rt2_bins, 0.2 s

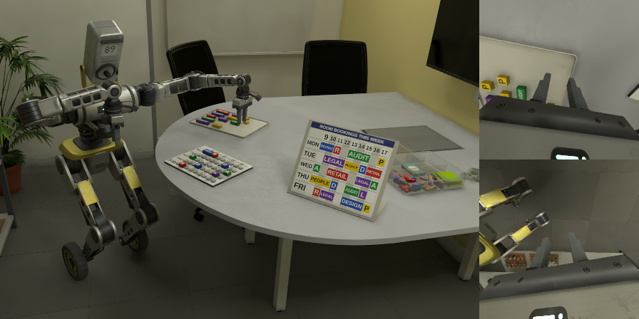R 329 -98 172, 0 0 -100, 97 -25 0, 35. L 303 618 83, 0 0 -100, 20 -98 0, 33. Base. Camera 1829 -867 896, -64 63 -44, 68 73 4

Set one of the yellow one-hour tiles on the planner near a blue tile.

0 128 128 128 128 128 128 173 99 166 128 128 128 130 178 128 128 128
